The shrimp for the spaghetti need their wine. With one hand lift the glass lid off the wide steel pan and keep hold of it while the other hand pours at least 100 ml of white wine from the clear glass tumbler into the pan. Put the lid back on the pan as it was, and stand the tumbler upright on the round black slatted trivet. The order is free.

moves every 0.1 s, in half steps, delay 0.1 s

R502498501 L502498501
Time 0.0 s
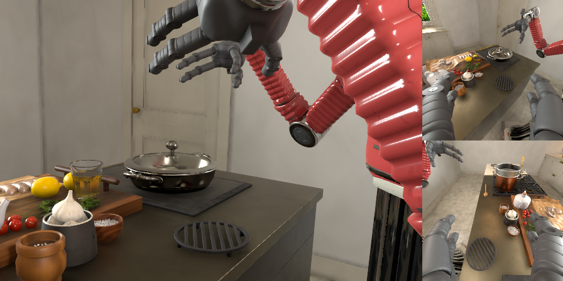C509 R500502490456548424412496548126t518426647i518574647m482574647r482426647e577536541 L503496377474539588596498529126t518574647i518426647m482426647r482574647e566538311

R500500507500502500500t500504500i500496500m500496500r500504500
R499506516501506498500t500507500i500493500m500493500r500507500
R497516531502512497500t500510500i500490500m500490500r500510500
R494526551502518494500t500510500i500490500m500490500r500510500
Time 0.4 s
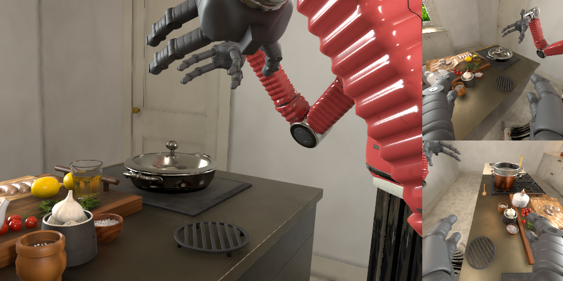C509 R499504494453549426415497552117t518433647i518566647m482566647r482434647e579537541 L503496377474539588596497529126t518574647i518426647m482426647r482574647e566538311

R490536567503526492500t500509500i500490500m500490500r500510500
R489542581503530492500t500507500i500489500m500489500r500511500
R487546587505532492500t500505500i500489500m500489500r500511500
R486548588505534492500t500505500i500489500m500489500r500511500
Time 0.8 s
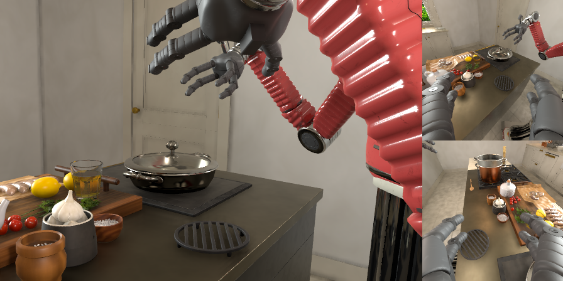C509 R496513510442553438427500568094t518443647i518554647m482554647r482446647e585541539 L503496377474539588596497529126t518574647i518426647m482426647r482574647e566538311

R486548588505534489500t500506500i500489500m500489500r500511500
R485548590505534489500t500507500i500496500m500496500r500504500
R485548590505534492500t500508500i500496500m500496500r500504500
R486548588505534492500t500509500i500497500m500497500r500503500
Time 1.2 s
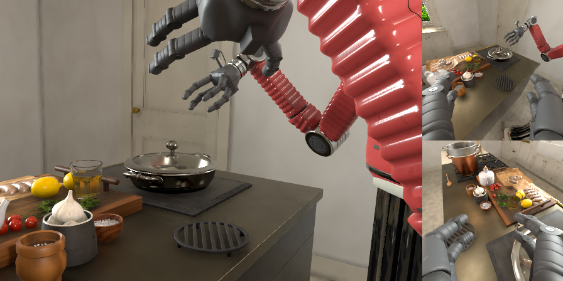C509 R492524529433559455446502584078t518451647i518545647m482545647r482455647e590543538 L503496377474539588596497529126t518574647i518426647m482426647r482574647e566538311

R486548588504534491500t500500499i500493499m500493499r500507499
R483548589505534489500t500508499i500480497m500480497r500520497
R485548586505532489500t500499500i500499500m500499500r500501500
R484546587505534492500t500503500
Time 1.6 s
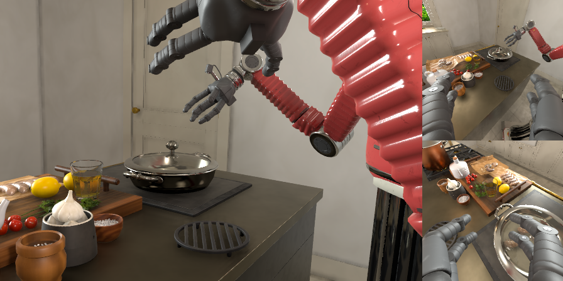C509 R489535549430566473467503594058t518458646i518532646m482532646r482468646e593542538 L503496377474539588596497529126t518574647i518426647m482426647r482574647e566538311

R484546587505534492500t500502500i500508501m500508501r500492501
R484548587505534492500t500501500i500505500m500505500r500495500
R485546583504532491500
R487540572505528492500e486496503
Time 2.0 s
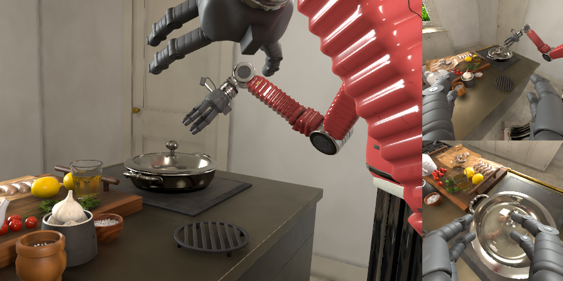C509 R485545567430571492490502600067t518458647i518541647m482541647r482459647e592541539 L503496377474539588596498529126t518574647i518426647m482426647r482574647e566538311

R490526556504522493500
R495518537502516497500
R497508519501508498500
R500502507
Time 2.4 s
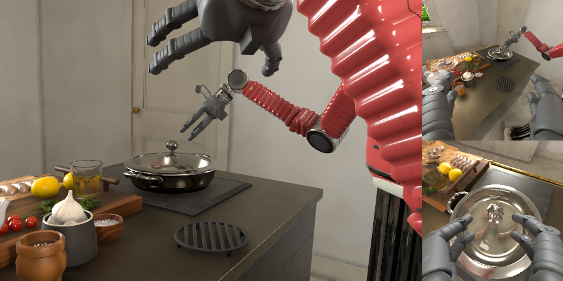C509 R484550576432573501502500600068t518458647i518542647m482542647r482458647e590540540 L503496377474539588596498529126t518574647i518426647m482426647r482574647e566538311

hold
hold
hold
hold
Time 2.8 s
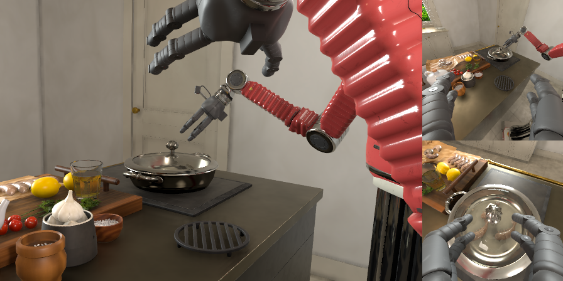C509 R484550576432573501502500600068t518458647i518542647m482542647r482458647e590540540 L503496377474539588596497529126t518574647i518426647m482426647r482574647e566538311

hold
R502496501
hold
hold
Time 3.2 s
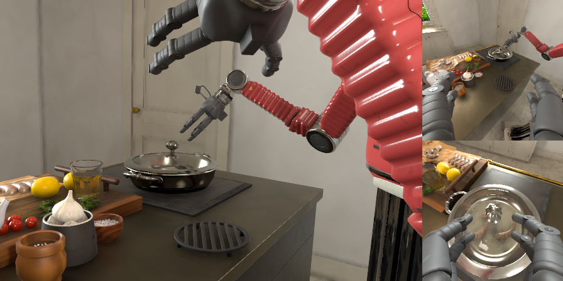C509 R484550577432573501502500600068t518458647i518542647m482542647r482458647e590540540 L503496377474539588596497529126t518574647i518426647m482426647r482574647e566538311

R500498500
R494504501t500504500i500496500m500496500r500504500
R486514500t500505500i500495500m500495500r500505500
R473528502t500505500i500495500m500495500r500505500
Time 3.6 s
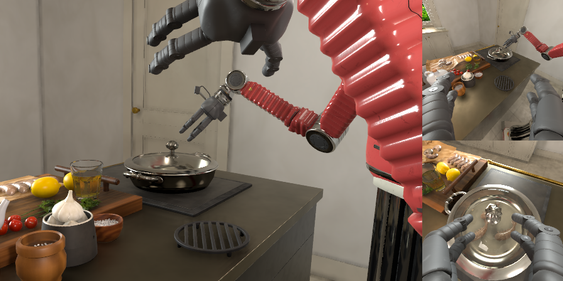C509 R482551577432573501502500600063t518461647i518539647m482539647r482461647e589540540 L503496377474539588596498529126t518574647i518426647m482426647r482574647e566538311

R465538503t500505500i500495500m500495500r500505500
R463540505t500505500i500495500m500495500r500505500
R467536503t500506500i500494500m500494500r500506500
R473528502t500508500i500492500m500492500r500508500
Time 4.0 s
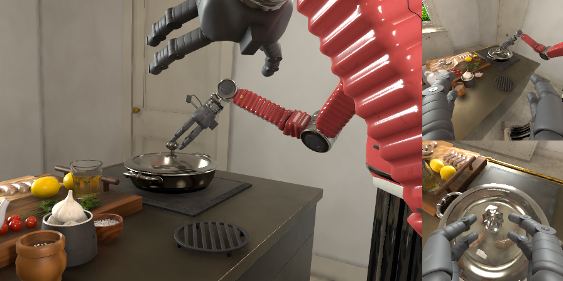C509 R475560577432573501502500600051t518467647i518534647m482534647r482466647e584540540 L503496377474539588596497529126t518574647i518426647m482426647r482574647e566538311

R478522500t500510500i500490500m500490500r500510500e481508493
R486514500t500511500i500489500m500489500r500511500
R493510500t500511500i500488500m500488500r500512500
R497502501t500503499i500496499m500496499r500504499
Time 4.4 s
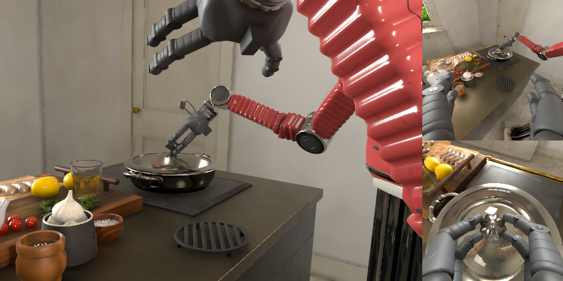C509 R471564577432573501502500600031t518477647i518524647m482522647r482478647e581541539 L503496377474539588596497529126t518574647i518426647m482426647r482574647e566538311

Rt500508496i500488495m500490496r500509496
Rt500513494i500479491m500484492r500516492
Rt500516493i500476490m500481491r500519491
Rt500516493i500476490m500485493r500515493
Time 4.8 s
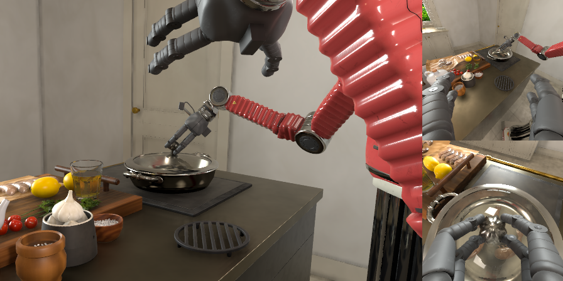C509 R471564578432573501502500600024t519480645i518520645m482511642r482489642e581541539 L503496377474539588596497529126t518574647i518426647m482426647r482574647e566538311

Rt500513495i500481493m500491497r500509497
Rt500515494i500479491m500489495r500511495
Rt499517493i500476489m500486493r500514493
Rt499518492i500474488m500484492r500516492
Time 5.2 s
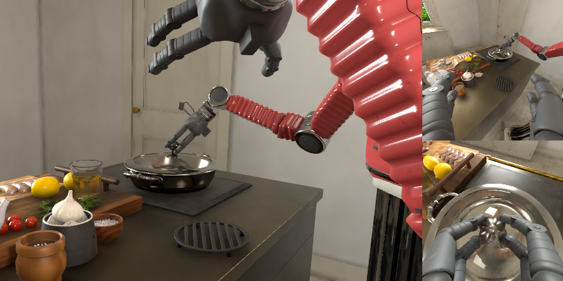C509 R471564577432574501502500600023t519481645i518520645m482511642r482490642e581540539 L503496377474539588596497529126t518574647i518426647m482426647r482574647e566538311

hold
Lt500498500i500502500m500502500r500498500
R500496500 L503502499504500498500t500495500i500505500m500505500r500495500
R497494501 L503508499508498495500t500492500i500508500m500508500r500492500
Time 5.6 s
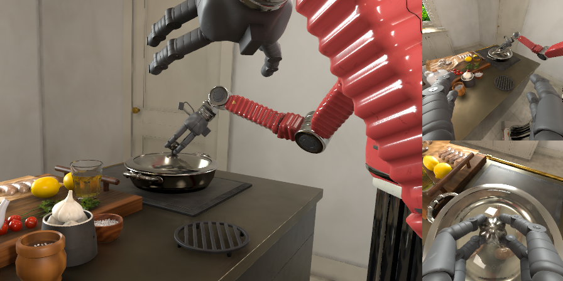C509 R471564577433574501502500600022t519481645i518519645m482511642r482490642e581540539 L503496377474538589596497529126t518572647i518428647m482428647r482572647e566538311

R496484500t500515494i500479491m500487494r500513494 L503518499513496491500t500490500i500510500m500510500r500490500
R497470498t500510496i500484494m500492497r500508497 L504526500519496486500t500490500i500511500m500511500r500489500
R499448490t500513495i500481492m500489495r500511495 L506534499524494482500t500492500i500511500m500511500r500489500
R503432476501498503500t500514494i500479491m500485493r500514493 L507540497527494480500t500494500i500511500m500511500r500489500
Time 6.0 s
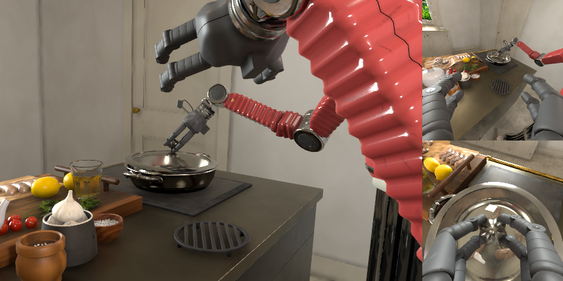C509 R470560577433574501502500600018t519483644i518517645m482511642r482490642e580539540 L503502378474529592594484531102t518559647i518441647m482441647r482559647e572546313

R505422456501494503500t500515494i500479490m500482491r500517491 L508542498529494481500t500495500i500511500m500511500r500489500
R505418437501490503500t499512495i500482492m500481490r500518491e500492504 L508542498527492480500t500494500i500511500m500511500r500489500
R503424421499486502500r500518490e497496501 L506544499528492478500t500493500i500511500m500511500r500489500
R503438410500482500500t499511495i500481490m500484492r500516492 L507544497528492478500t500492500i500504500m500504500r500496500
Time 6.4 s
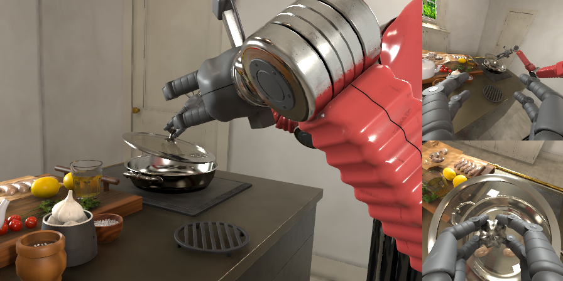C509 R470545565432573497496500600009t519487643i518512643m482511642r482490642e580537542 L504511378473514595588463530082t518552647i518454647m482454647r482546647e582556319

R505456399500480500500 L507544500530494479500t500492500i500505500m500505500r500495500
R506468394500480500500 L507544500530494479500t500491500e551540542
R506480390499480502500 L507542500528492478500t500498500i500510499m500510499r500490499e550538544
R505486389499478502500 L507542500527492480500t500503500i500501500m500501500r500499500
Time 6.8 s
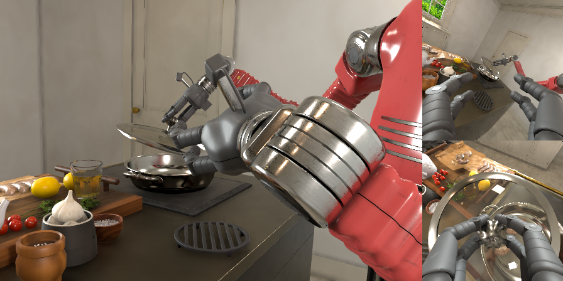C509 R471539542433573488482500598007t519488643i518511643m482511642r482490642e581537541 L505520378469498595579443525067t518543647i518460647m482460647r482540647e593564327

R505488389499478502500 L509542501527494480500t500501500
R505486389500480500500e485506493 L509544501528494478500i500498500m500498500r500502500
R504486386500480500500 L507544500528492478500t500495500i500498500m500498500r500502500
R503486388500480500500 L507544500530492479500i500499500m500499500r500501500
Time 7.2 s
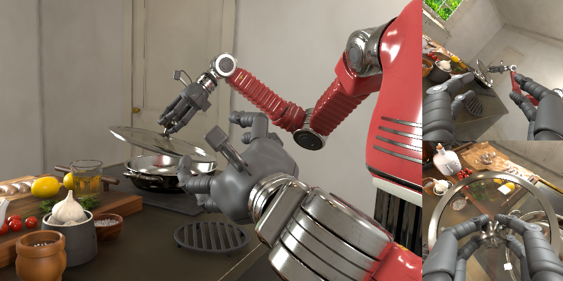C509 R471538519436574478468499595007t519488643i518510642m482511642r482490642e578539540 L506529378462484591568428515068t518544647i518460647m482460647r482540647e603570335

R505488389497480501500 L506544502530492479500
R506492390497480501500 L508542503528494478500
R505494389499478502500e466500490 L508542503528494478500
R504494391499480502500 L507542500527492480500
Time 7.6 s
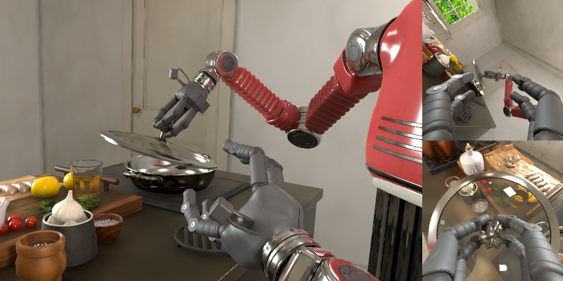C509 R472538494440573469454500589006t519488643i518510642m482511642r482490642e572537539 L507538378454471584554416501066t518541647i518459647m482459647r482541647e612573344

R503496388499480502500 L507542500527492480500
R504496386500480500500e449498484 L508542503530492479500
R504496391500480500500e445504474 L508542503530492479500
R505496389497480501500e443508466 L508542503528494478500
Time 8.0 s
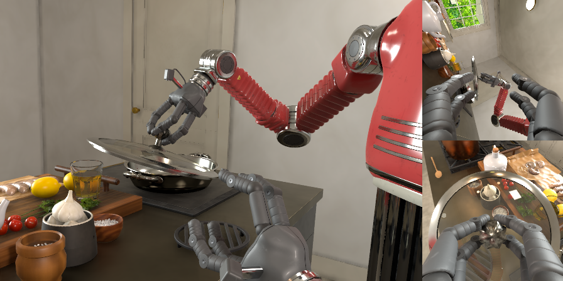C509 R472539470445574461442500581006t519489643i518510642m482511642r482490642e561537536 L508548378444462574541410485066t518541647i518459647m482459647r482541647e620573354

R503496388497480501500e442514458 L506536502525494480500
R502496390499480502500e441518448 L506530502521494485500
R503496388499480502500e439520439 L506522502516496489500
R504498391500480500500e442518434 L504512500510498492500
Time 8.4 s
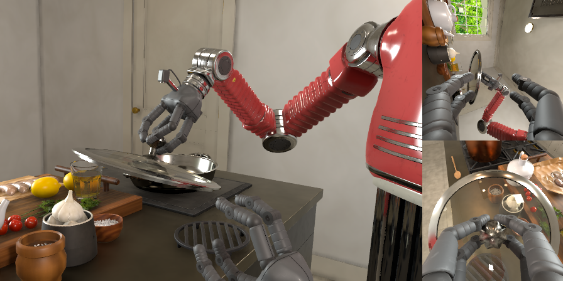C509 R473539447451573453431500572005t519489642i518510642m482511642r482490642e548540525 L508555378437458565531409472066t518541647i518459647m482459647r482541647e625573361

R504496386498480499500e444518428
R505494389499480502500e449516424
R505496403499484502500
R505496415499488502500
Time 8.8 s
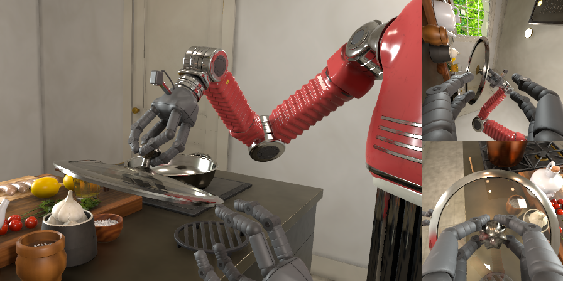C509 R473540423458573447421500562005t519489642i518510642m482511642r482490642e537544509 L509556378436458564529409470066t518541647i518459647m482459647r482541647e626573361

R503494443498494499500t499511495i500482491m500481491r500519491
R504494464498496499500t499515494i500480490m500478490r500521490
R504494486
R504492498499500502500
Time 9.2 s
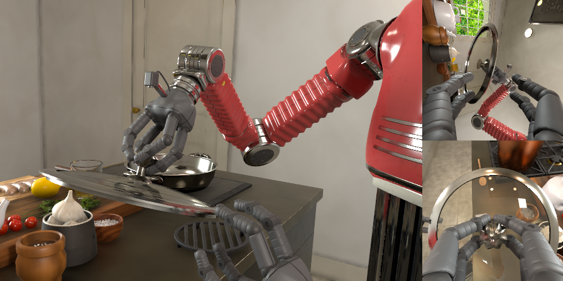C509 R474540414460574445419500559000t519492642i518507642m482511643r482490643e534544503 L509555378436458564530409470066t518541647i518459647m482459647r482541647e625573361

hold
Rt500513494i500481490m500476487r500523488
hold
hold
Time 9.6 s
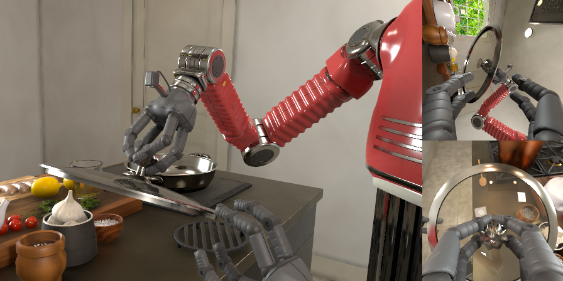C509 R473540414460573445419500559000t519493642i518506642m482511643r482490643e534544503 L509555378436458564530409470066t518541647i518459647m482459647r482541647e625573361

hold
L504494500
hold
hold
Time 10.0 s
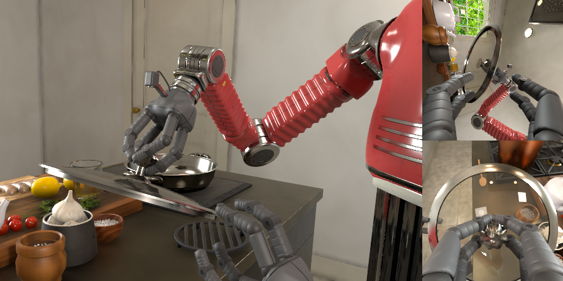C509 R473540414460573445419500559000t519493642i518506642m482511643r482490643e534544503 L509555378436458564530409470066t518541647i518459647m482459647r482541647e626573361

hold
L500496500495500504500
L497494501490500508500
L494490501482500513500
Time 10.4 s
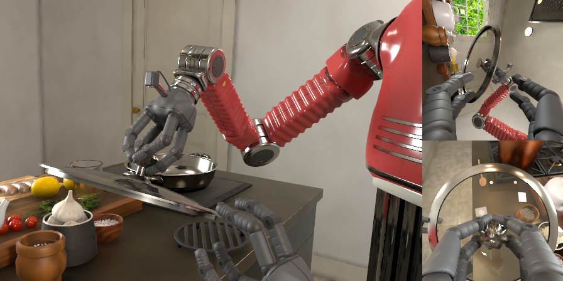C509 R474540414460573445419500559000t519493642i518506642m482511643r482490643e534544503 L508555378437459566532409473066t518541647i518459647m482459647r482541647e625573360

L494486501478500516500
L493484500474500519500
L492484502471500519500
L487486506471500519500
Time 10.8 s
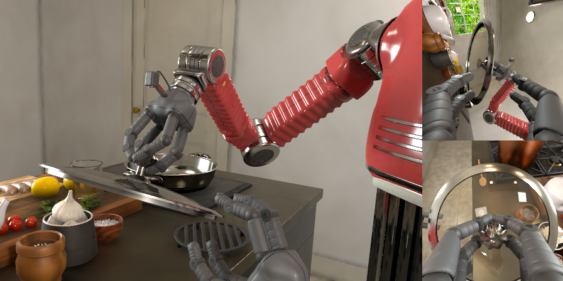C509 R473540414460573445419500559000t519493642i518506642m482511643r482490643e534544503 L507553378442464573544410490066t518541647i518459647m482459647r482541647e620574355

L484486511476500518500t500498500i500502500m500502500r500498500e470498491
L476490523485500512500t500499500e467498503
L467494533492500505500t500493499i500511499m500511499r500489499e465498511
L462496540496500502500t500499500i500501500m500501500r500499500e461496516
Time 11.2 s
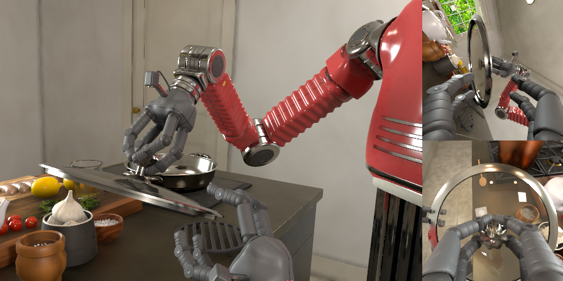C509 R474540414460573445419500559000t519493642i518506642m482511643r482490643e534544503 L501551383445468577552414501061t518539647i518462647m482462647r482538647e613573355

L461498542t500496500i500503500m500503500r500497500
L463498538t500495500i500503500m500503500r500497500
L468496534t500495500i500505500m500505500r500495500
L474496529t500495500i500505500m500505500r500495500
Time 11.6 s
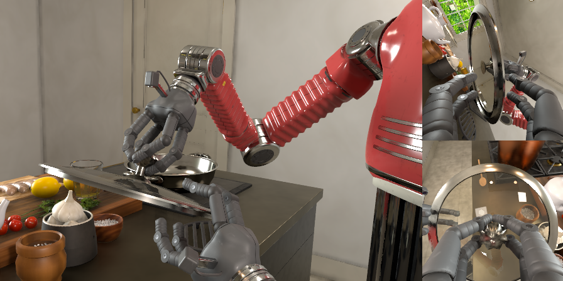C509 R473540414460573445419500559000t519493642i518506642m482511643r482490643e534544503 L493551391445468577552415501050t518533647i518467646m482467646r482533646e606572358

L479496525
L486496517t500491498i500512498m500512498r500488498
L494496510t500499500i500501500m500501500r500499500
Lt500497499i500504499m500504499r500496499
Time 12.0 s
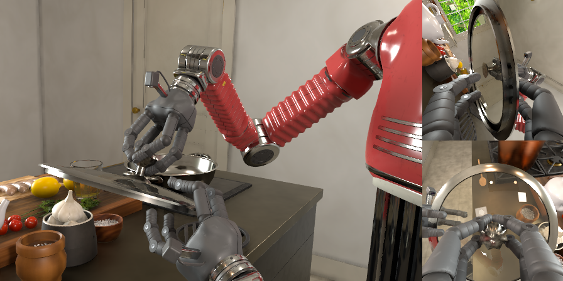C509 R473540414460573445419500559000t519493642i518506642m482511643r482490643e534544503 L489551395445468577552415502036t518526646i518475646m482475646r482525646e603571360

L501496503t500503501i500496501m500496501r500504501
Lt500499501i500501501m500501501r500499501
Lt500496501i500504501m500504501r500496501
L503498499t500495500
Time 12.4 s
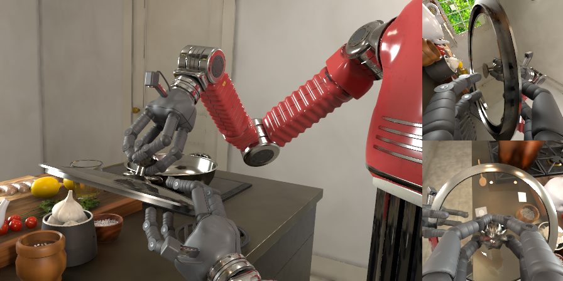C509 R473540414460573445419500559000t519493642i518506642m482511643r482490643e534544503 L489551395445468577552415502037t518527647i518474647m482474647r482526647e603571360

Lt500494500i500505500m500505500r500495500
Lt500494500i500506500m500506500r500494500
Lt500495500i500506500m500506500r500494500
Lt500494500i500506500m500506500r500494500
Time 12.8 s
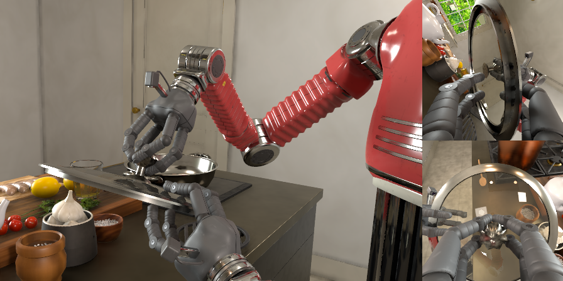C509 R473540414460573445419500559000t519493642i518506642m482511643r482490643e534544503 L489551395445468577552415502023t518520647i518480647m482480647r482520647e603571360

Lt500497500i500501500m500506500r500497500
Lt500494498i500508497m500508497r500492497
Lt500485493i500522490m500521490r500478490
Lt500477488i500534482m500532482r500467482
Lt500476488i500535481m500534481r500465481
hold
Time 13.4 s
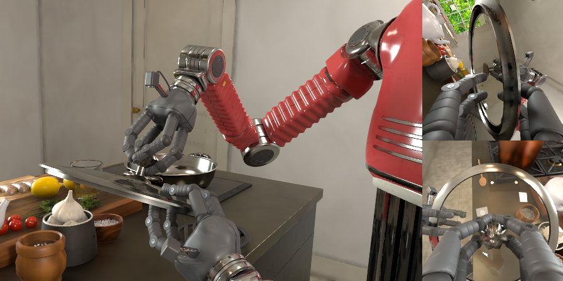C509 R474540414460573445419500559000t519493642i518505642m482511643r482490643e534544503 L489551395445469577552414502018t518517646i518483646m482483646r482517646e603571360

R502494501
Lr500467482
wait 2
R502498501t499509495i500485492m500479490r500520490
Rt499496501i500501500m500496498r500503498
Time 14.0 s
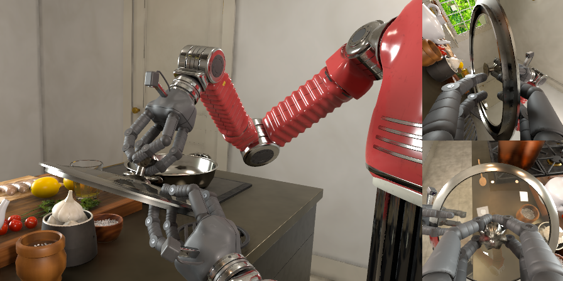C509 R473540414460573445419500559000t519493642i518505642m482511643r482490643e534544503 L489551395445469577551414502018t518516646i518483646m482483646r482517646e603571360

Rt499480503i500520504m500515502r500484502
Rt499477504i500527505m500523503r500477503
Rt499476503i500528504m500525503r500475503
Rt500489501i500515501m500518501r500482501
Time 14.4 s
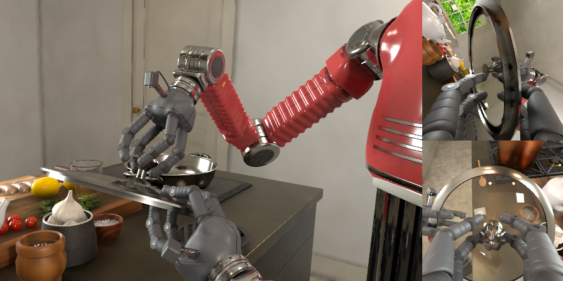C509 R473540414460573445419500559042t518471646i518528647m482529646r482471646e534544503 L489552395445470578551414503018t519517646i518482646m482483646r482517646e603571360

Rt500496500i500505500m500506500r500494500
Rm500499500r500501500
R504496500t500496500i500504500m500501500r500499500
R505494503t500493500i500507500m500505500r500495500
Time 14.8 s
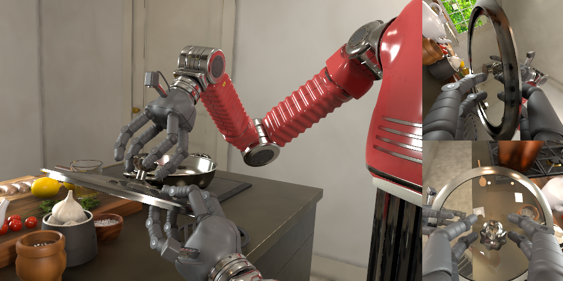C509 R473540414460573445419500559052t518466646i518534647m482535647r482465646e534544503 L489552395445470578550414503018t519517646i518482646m482483646r482517646e603571359

R507486507t500490500i500511500m500510500r500490500
R513480513t500489500i500512500m500511500r500489500
R515472521t500489500i500512500m500512500r500488500
R516466531500502500500t500489500i500512500m500512500r500488500
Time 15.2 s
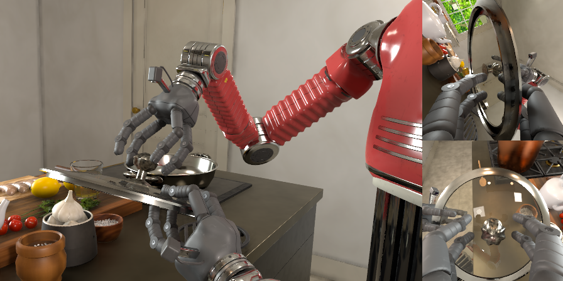C509 R475537417460573445419500559078t518453647i518547647m482546647r482454647e534543505 L489552395445470578550414503018t519517646i518482646m482483646r482517646e603571359

R509466549500508500500t500489500i500512500m500512500r500488500e509490527 L502492501505500503500
R497478564500514500500t500490500i500510500m500510500r500490500e519494536 L503492502506500502500
R482496576499518502500t500494500e529496547 L503494502507500500500
R469510589499524502500e539498554 L503496502512500496500
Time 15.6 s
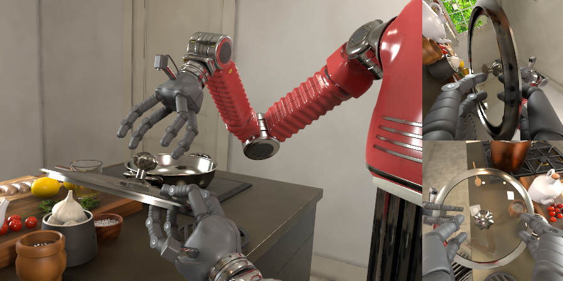C509 R474533429455573449425500566102t518441647i518559647m482559647r482441647e537541513 L489552395444470577549413502018t519517646i518482646m482483646r482517646e603571360

R461520594499528502500e542500549 L504496505516500494500
R458522594501530503500e543500544 L504496505520500491500
R457524596501530503500e542500539 L505498503524500489500e512502508
R457524596501530503500e539500535 L505498503524500489500
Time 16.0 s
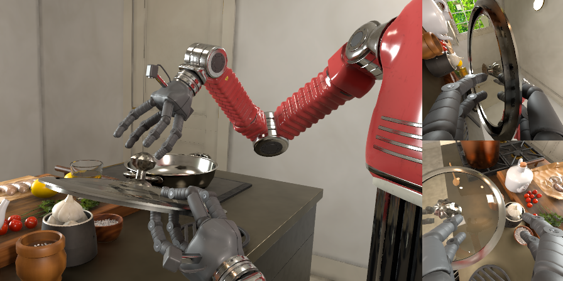C509 R464538450444572459440500580104t518440647i518560647m482560647r482440647e546541522 L489552395441466574541409491018t519517646i518482646m482483646r482517646e606572361

R457526593499530502500e537502528 L507498504524500489500e512502510
R458526592500530504500e532502521 L506496506524500489500
R458528594501530503500e530504517 L506498506521500490500
R457530596501532503500e526506512 L504496505520500491500e510500511
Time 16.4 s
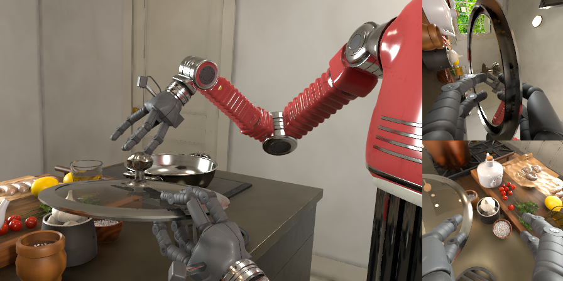C509 R455544470435571471459499591104t518440647i518560647m482560647r482440647e553541527 L490553396437463568531407479018t519517646i518482646m482483646r482517646e609572363

R457530593499532502500e519506507 L503496502516500494500
R458530592499530502500e515506503 L503496502511500498500e505502496
R457532593501530503500e510506499 L503494502509500501500
R458532592500530504500e505508496
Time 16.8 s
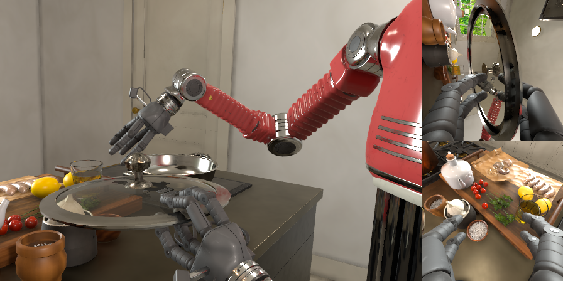C509 R445551490430570486480500598104t518440647i518560647m482560647r482440647e556542528 L490554396435462566527408472018t518517646i518483646m482483646r482517646e610572362

R460530588501530503500e500506493
R465526577501526503500e495506492
R473518561501520503500e493504493
R483512541499514502500 Lt500476488i500534483m500533483
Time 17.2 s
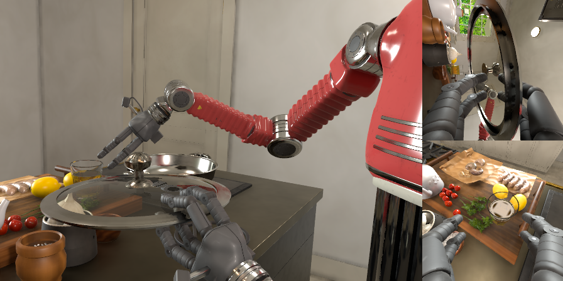C509 R437558507427569499498500600104t518440647i518560647m482560647r482440647e555543527 L490554396435462566527408472018t518517646i518483646m482483646r482517646e610573362

R492502523
R499500509502504501500
R502498501
R501496498500500500500
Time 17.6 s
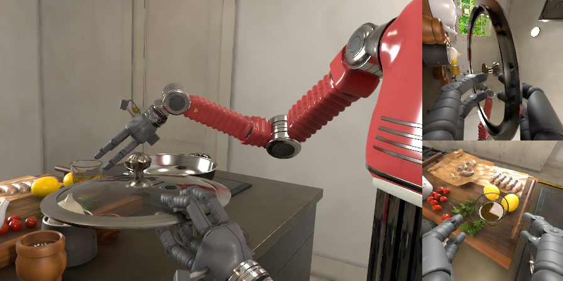C509 R435559510427568502502500600104t518440647i518560647m482560647r482440647e555543527 L490553396435461566527408472018t518517646i518482646m482483646r482517646e610573362

hold
hold
R497504501t500502500
R488514500i500498500m500498500r500502500
